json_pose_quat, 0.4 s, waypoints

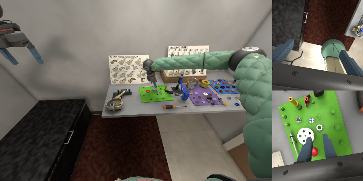R 774 -222 914, -2 -38 -93, -100 5 0, 25. L 603 498 1233, 0 0 -100, 0 -100 0, 110. Base. Head -4 41. Camera 128 -4 1429, 75 -5 -66, -7 -100 0
{"right": {"position": [0.774, -0.222, 0.914], "rotation": [0.139, 0.677, -0.711, 0.133], "gripper": 0.025}, "left": {"position": [0.603, 0.498, 1.233], "rotation": [0.000, -1.000, 0.000, 0.000], "gripper": 0.110}, "base": [0.000, 0.000, 0.000], "head": [-0.070, 0.724]}

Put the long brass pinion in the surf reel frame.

{"right": {"position": [0.822, -0.347, 0.909], "rotation": [0.186, 0.661, -0.705, 0.176]}}
